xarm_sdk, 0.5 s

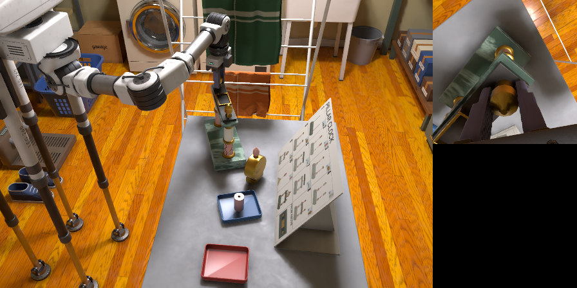R 692 249 234, 0 0 -100, 16 99 0, 27. Camera 1056 -925 1005, -23 72 -66, 96 29 -2
arm.set_servo_cartesian([692.1, 249.0, 234.3, 180.0, 0.1, 170.7])
arm.set_gripper_position(209)

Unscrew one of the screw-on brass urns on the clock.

arm.set_servo_cartesian([688.8, 251.7, 233.4, 179.5, -0.1, 232.9])
arm.set_gripper_position(1)
